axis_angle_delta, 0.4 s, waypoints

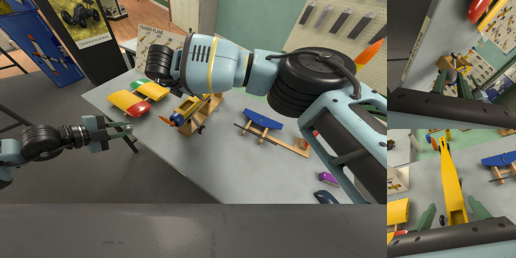R 610 8 198, 50 -36 -78, -59 -81 0, 76. L 469 245 146, 59 -65 -48, 64 1 77, 25. Base. Head 0 53. Camera 179 0 525, 60 0 -80, 0 -100 0

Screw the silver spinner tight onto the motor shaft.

right position: 0.0 0.0 0.0
left position: -1.9 -5.6 -0.8; rotation: -0.91 -0.02 0.41 25.5; gripper: 0.0
base: 0.0 0.0 0.0
